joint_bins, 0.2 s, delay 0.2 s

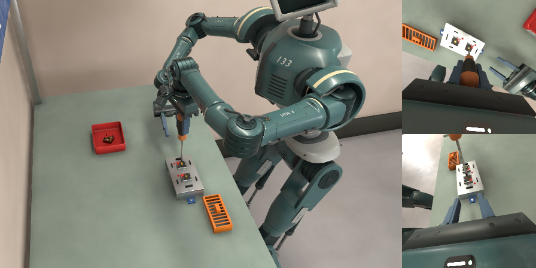R joints 56 64 -85 109 -49 36 -80, 394 -126 92, 6 86 -51, 100 -8 0, 40. L joints 91 16 -86 100 -88 94 93, 403 -4 209, 0 -1 -100, 16 -99 1, 29. Torso joints 409. Base. Camera 726 953 1000, -29 -72 -63, -94 34 4

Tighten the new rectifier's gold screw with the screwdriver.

128 128 128 128 128 128 128 93 126 128 127 129 125 126 131 0 128 128 128 128
